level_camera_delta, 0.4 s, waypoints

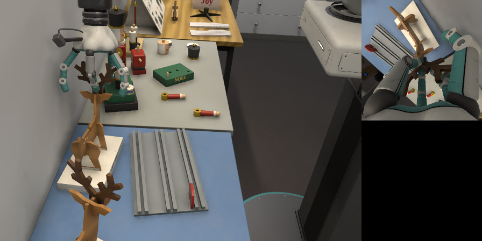R -181 453 787, 0 96 -27, 10 27 96, 4, tips 0 -6 146, 70 -23 147, 6 10 144, -7 10 143, -70 -23 147. Base. Camera 637, 3 57 82, 100 -6 0

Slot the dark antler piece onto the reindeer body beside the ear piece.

R503511499500499501496t500514491i500500500m493489492r507490494l500500500 B500500500
